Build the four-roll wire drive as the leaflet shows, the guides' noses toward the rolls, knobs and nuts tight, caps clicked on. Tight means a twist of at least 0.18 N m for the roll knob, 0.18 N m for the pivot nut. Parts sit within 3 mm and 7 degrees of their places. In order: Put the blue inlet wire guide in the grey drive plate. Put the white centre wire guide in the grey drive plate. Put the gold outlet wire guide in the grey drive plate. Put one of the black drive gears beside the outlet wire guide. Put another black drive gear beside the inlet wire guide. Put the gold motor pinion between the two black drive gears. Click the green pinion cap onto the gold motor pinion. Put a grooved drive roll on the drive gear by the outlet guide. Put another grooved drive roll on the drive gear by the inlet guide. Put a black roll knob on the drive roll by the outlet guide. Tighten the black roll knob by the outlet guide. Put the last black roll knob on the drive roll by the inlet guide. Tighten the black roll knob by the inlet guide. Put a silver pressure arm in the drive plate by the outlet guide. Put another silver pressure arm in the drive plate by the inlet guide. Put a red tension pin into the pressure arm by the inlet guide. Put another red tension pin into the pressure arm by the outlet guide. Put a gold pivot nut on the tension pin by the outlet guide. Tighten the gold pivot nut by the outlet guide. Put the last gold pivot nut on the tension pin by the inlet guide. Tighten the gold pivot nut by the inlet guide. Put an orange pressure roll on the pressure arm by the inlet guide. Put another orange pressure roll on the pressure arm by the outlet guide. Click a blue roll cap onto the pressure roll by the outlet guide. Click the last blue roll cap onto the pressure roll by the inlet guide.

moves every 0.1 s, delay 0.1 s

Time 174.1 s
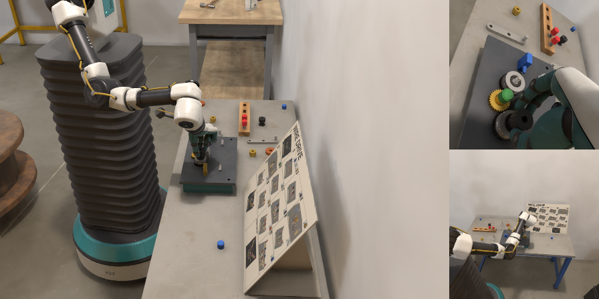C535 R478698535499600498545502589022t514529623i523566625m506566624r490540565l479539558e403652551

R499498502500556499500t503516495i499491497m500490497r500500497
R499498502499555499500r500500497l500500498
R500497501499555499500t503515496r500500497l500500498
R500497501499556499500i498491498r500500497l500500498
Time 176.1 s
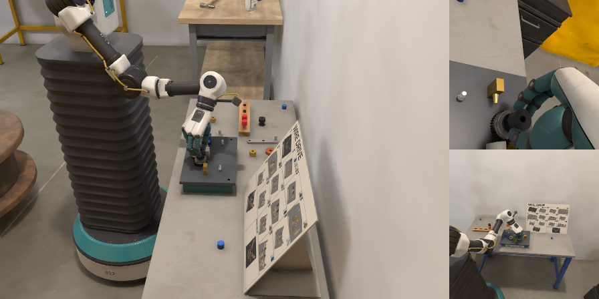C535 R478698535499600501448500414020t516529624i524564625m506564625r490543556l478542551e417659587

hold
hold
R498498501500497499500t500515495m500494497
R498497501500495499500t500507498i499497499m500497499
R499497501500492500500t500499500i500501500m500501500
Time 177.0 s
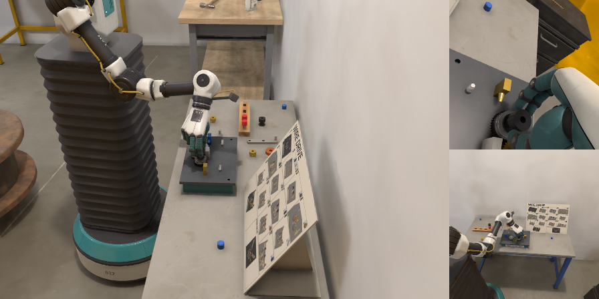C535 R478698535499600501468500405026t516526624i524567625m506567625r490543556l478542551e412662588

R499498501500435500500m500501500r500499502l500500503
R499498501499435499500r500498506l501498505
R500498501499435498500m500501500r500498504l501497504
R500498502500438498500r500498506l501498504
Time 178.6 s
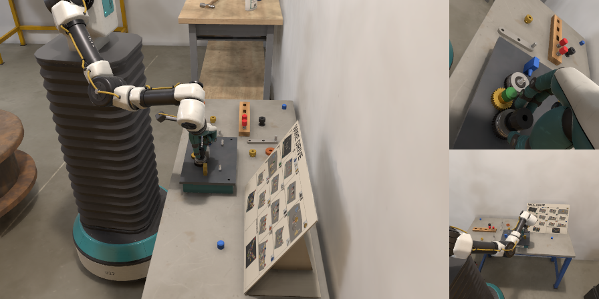C535 R478698535502600499515501599030t515525624i524569625m506569625r490540566l478539559e407650551

hold
hold
R499498501
hold
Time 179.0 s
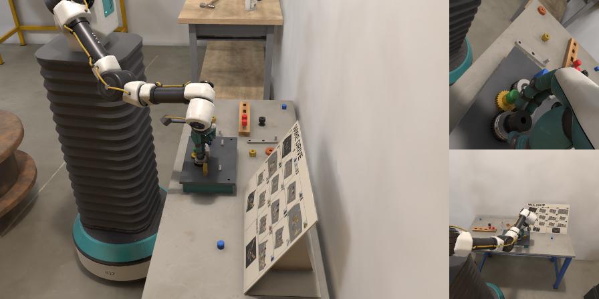C535 R478698535503600500500500600030t515525624i524569625m506569625r490540566l478539559e414647554

Rt500503500i499497500m500497500
R500498502500501500500t500504500i499495500m500496500
R499498501500503500500t500504500m500496500
R498498501500506500500t500501500i500501500m500501500
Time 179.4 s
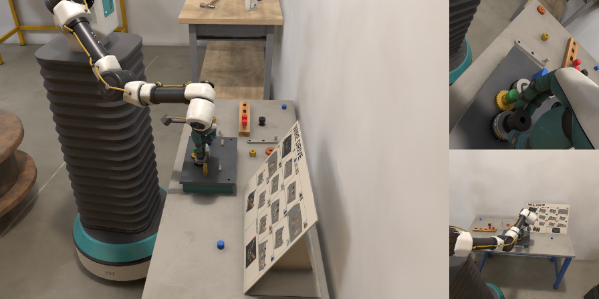C535 R478698535502600500501500600025t515526624i523566625m506566625r490540566l478539559e415646554

R499498501500510500500t500508498i500498499m500499499r500500499l501500499
R499499501499524500500t501515496i499494498m500495498r500500497l501500497
R499499501499541500500t502519494i499492497m500492497
R498498502500552500500t502517495i499492498r500500497l501500497
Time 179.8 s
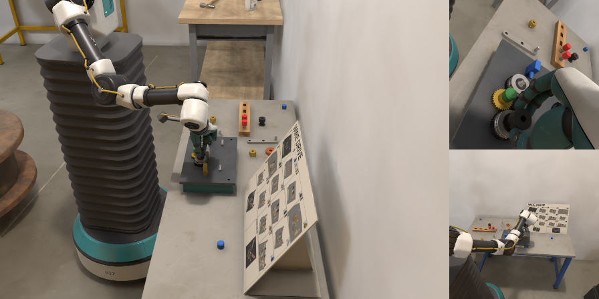C535 R478698535502600498525501597021t514529624i524565625m506565624r490540564l479539557e409649552

R499498502500556499500t503517495i499490498m500492498r500500497
R499498502500556499500l500500498
R500498502500555499500r500500497l500500498
R500499502500555499500i498491497l500500498
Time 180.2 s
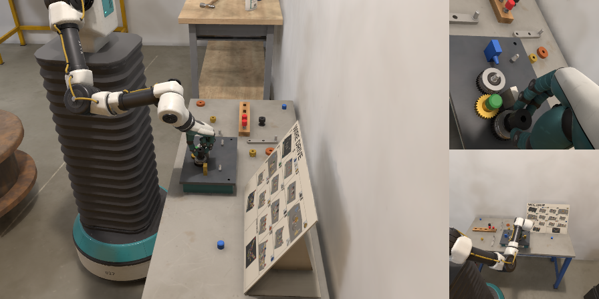C535 R478698535500600498579501561020t514530624i524565625m506565625r490540561l479539555e387657549

R500499502499555499500t504516495i498492497m500493497r500501497l500501498
R500498502499556500500t504515496i498493498
R500498502499556500500t504514496i499493498m500494498l500501499
R500498501499556500500t503515496i499492498r500501499l500501499
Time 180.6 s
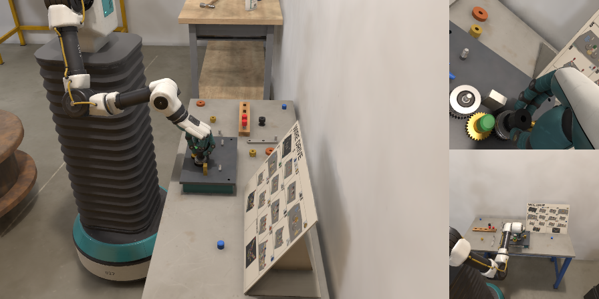C535 R478698535499600498598501480021t515529624i523565625m506565625r490541557l479540552e380666561

R500498501499558500500
R500499501499561501500
R501499501499563502500t503514496r499501499l500501499
R501498501499564502500
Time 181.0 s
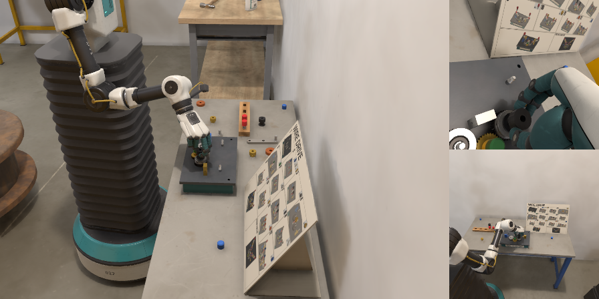C535 R478698535499600500553501415021t515529624i524565625m506565625r490541557l478541551e390670581

R500498501499565501500
R500498501499565501500t503513496i499493498r500501500
R500498500499558502500
R500497501499535502500
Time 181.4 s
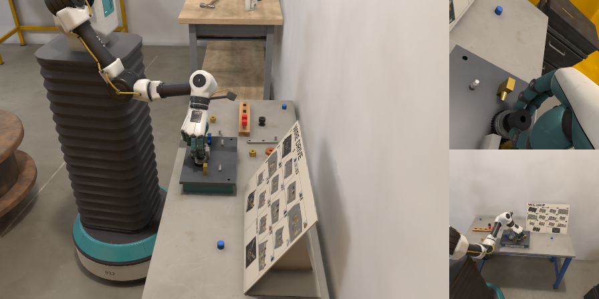C535 R478698535499600502468501405021t515529624i524565625m506564625r490542556l478542551e410664588

R499497501t503515496
hold
hold
R499498501500498500500t503512497i499494499m500496498
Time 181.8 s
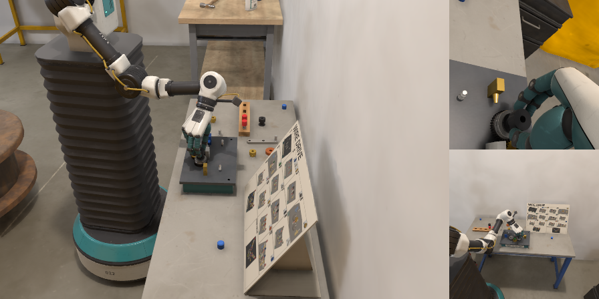C535 R478698535498600501449500414021t515529624i524564625m506564625r490543556l478542551e417659587

R500498501500496500500t501506499i499497499m500498499
R500498501500493500500t500499500i500501500m500501500
R500498501500488500500t500498500i500503500m500503500
R500498501500470500500t500497500i500503500m500503500
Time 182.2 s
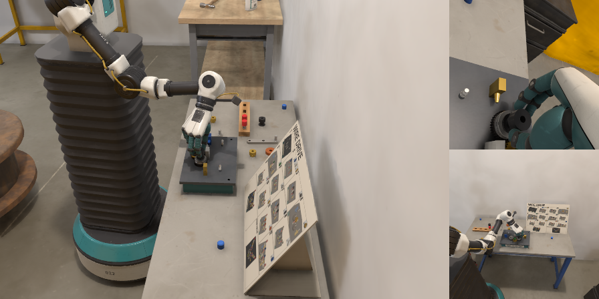C535 R478698535498600501456500410024t515527624i524566625m506565625r490543556l478542551e416660587

R499499502500450500500
R498499502500439500500
R498498501500436500500m500501500r500499504l500499501
R499498501500435499500i500501500l501498505
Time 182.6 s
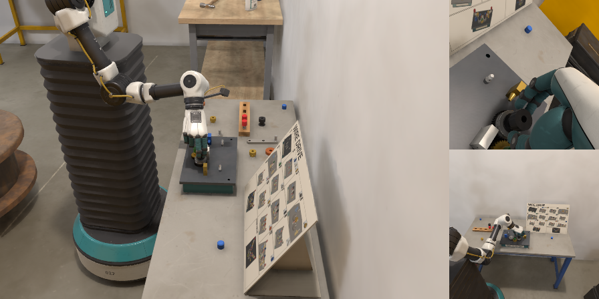C535 R478698536497600500521501402028t515525624i524568625m506568625r490543556l478542551e403667588

R499498501500436499500t500499500m500502501r500497504l500498504
R499498501500438499500r500499505l500500504
R500498501501441499500r500499505l501499504
R500498502501443499500r500501503l501499504
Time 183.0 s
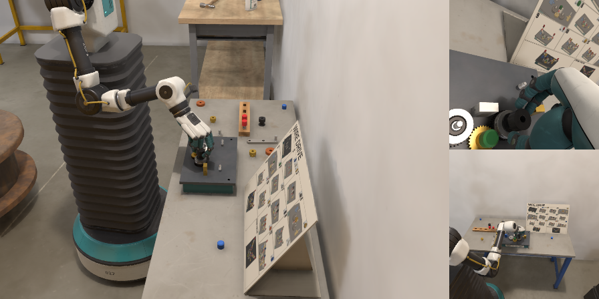C535 R478698535498600497588501453030t515524624i524569625m506570625r490540563l478540556e385670575

R500498502501444500500r500500502
R499498501501445500500
R500498501502445500500l500500501
R500498501502445500500
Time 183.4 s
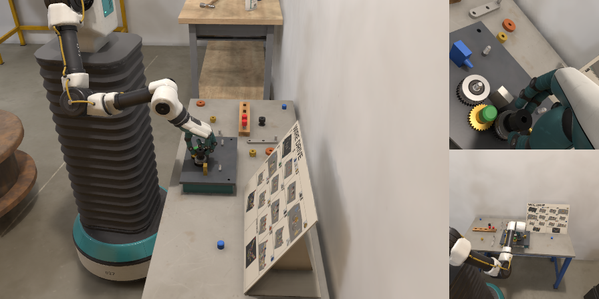C535 R478698535499600496596502528030t515524624i524569625m506570626r490540566l479539559e381662556

R500497501502445500500
R500497500501444500500
R500497501501444500500
R500497502501445501500
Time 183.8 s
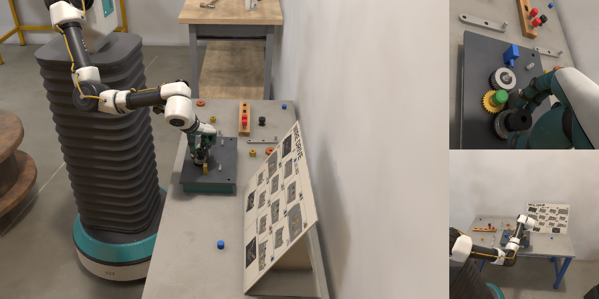C535 R478698535502600497550502586030t515524624i524569625m506570626r490540566l479539560e394655549

R499497502501453501500
R499497503501473501500
R498497502501490501500
hold
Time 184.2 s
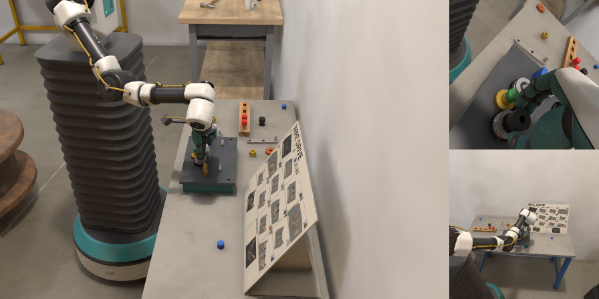C535 R478698535503600500501500600030t515524624i524569625m506570626r490540566l479539560e414647554

hold
R499498501500502500500t500503500i500497500m500496500
R500499502500504500500t500505500i500496500m500494500
R499499502500507500500i500496500
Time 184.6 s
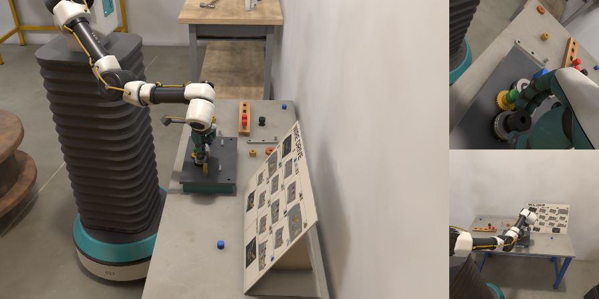C535 R478698535502600500502500600027t515526624i524568625m506568626r490540566l479539560e415646554

R499498502500512500500t500501500i499500500m500499500
R499499501499528500500t500508498i499498499m500497498r500500499l500500499
R499499501499544500500t502515496i499494498m500494497r500500497l501500497
R498498502500553500500t502519494i499491497m499492496
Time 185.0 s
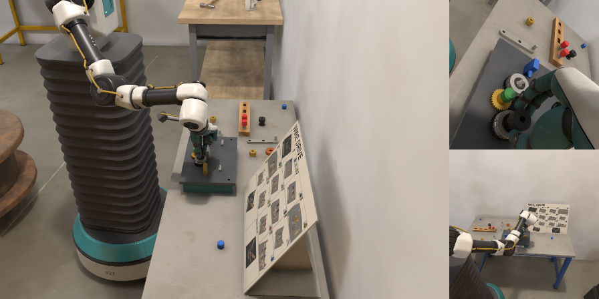C535 R478698535502600498529501596022t514528624i523566625m506564625r490540565l478539559e408650552

R498498502500556499500i499492498r500500497l501501497
R499498502500556499500i499491498m500491497r500500497l501501497
R499498502500556499500t504517495m500491497
R500498503500554499500r500500497l500500498
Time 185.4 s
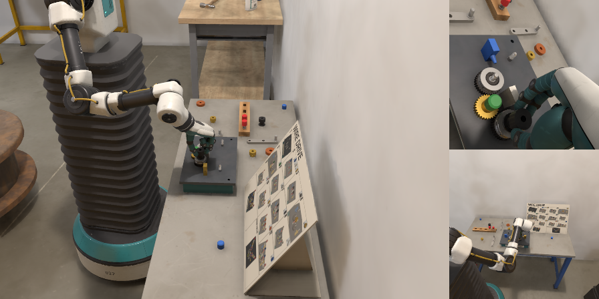C535 R478698535500600498587501550020t513529624i524565625m506564625r490540561l479540555e386657550

R500498503500555499500l500500498
R500498502499556500500t505516496r500501497l500500498
R500498502499557500500t505515496i499493498m500492497l500501498
R500498502499559500500t504514496m500493497
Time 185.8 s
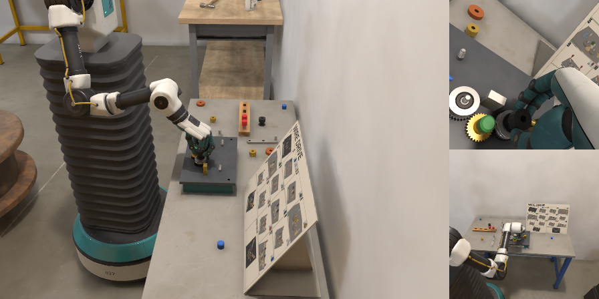C535 R478698535499600499597501476020t514529624i524565625m506564625r490541558l479540552e380666562

R500498502499560500500t504513496m500493498r499501499
R500498502499562501500m500494498l500501499
R501498502499565501500t503512497i498493498r500501499
R501498502499565501500r500502499
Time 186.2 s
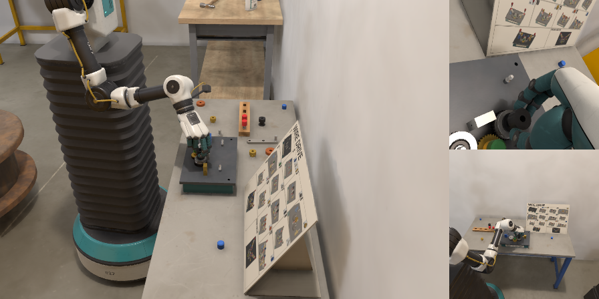C535 R478698535498600500548501412020t515529624i524565625m506564625r490542557l478541551e391670582

R501498501499566501500
R501498501499565501500
R500497501499552502500
R500497501499528502500
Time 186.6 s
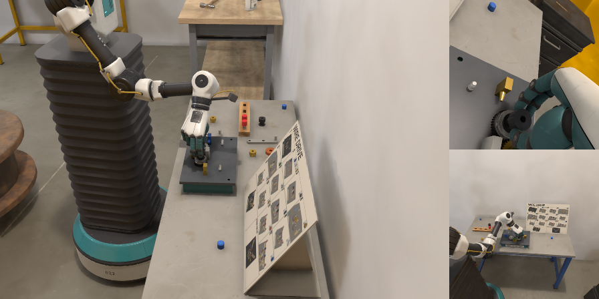C535 R478698535499600501462501407021t514529624i523565625m506564625r490543556l478542551e412663588

Rt504513497
hold
hold
R500497501500498500500t502507498i500497499m500497499
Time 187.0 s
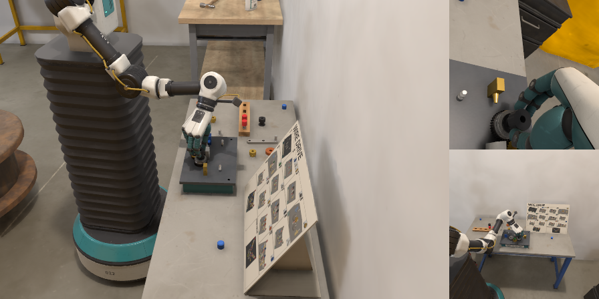C535 R478698535498600501449500414021t515528624i523565625m506564625r490543556l478542551e418659587

R500497501500496500500t499500500i500499500m500501500
R499497501500493500500t499498500i500502500m500502500
R499498501500488500500t499496500i500504500m500504500
R499499502500469500500
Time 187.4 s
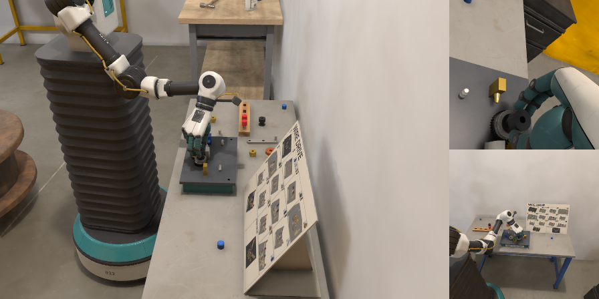C535 R478698535497600501455500411025t514526624i523566625m506566625r490543556l478542551e417660587

R499499502500450500500i500501500m500503500
R498498502500439499500t501500500r500500503l500499501
R498498501500436499500t501500500i500501500r500498506l501498505
R499498501499435499500i500501500r500496505l500498504
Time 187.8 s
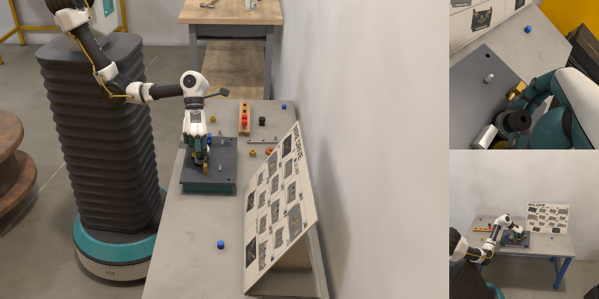C535 R478698536497600500510501401030t514524624i524568625m506569625r490543557l478541551e403667588

R500498501499436499500r500498505
R500498501500438499500r500501503l501499503
R499498501501441500500r500501503l501499503
R499498501501443500500r500500502
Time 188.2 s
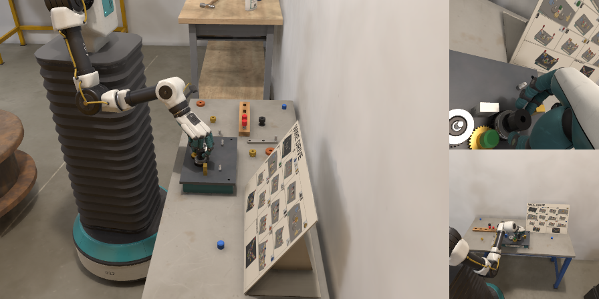C535 R478698535498600497588500453030t515524624i524569625m506569625r490541564l479539557e385670575

R499499502501444499500l500500502
R500498502501445499500r500499501
R500498501501445500500
R500497500501445500500
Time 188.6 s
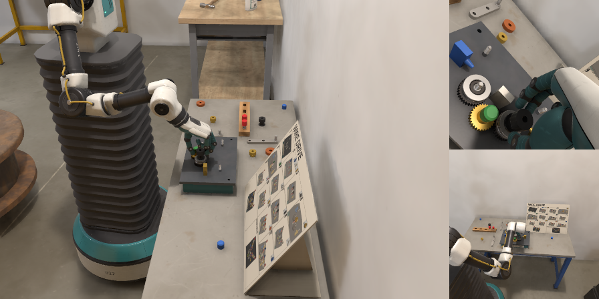C535 R478698536500600496596501528030t515524624i524569625m506569625r490540566l479539559e380662556

R500497500502445500500
R500497500502444500500
R500498501501445500500
R500498502501445500500
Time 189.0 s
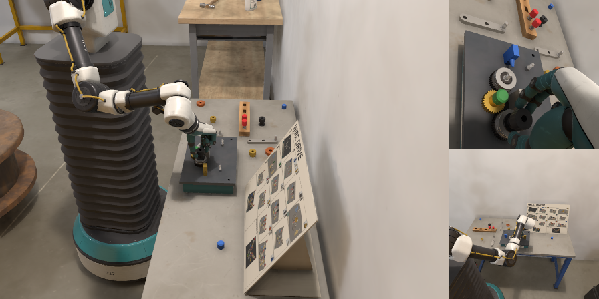C535 R478698535503600498550501587030t515524624i524569625m506569625r490540566l479539559e394654549

R500497502501453501500
R499496503501472501500
hold
hold
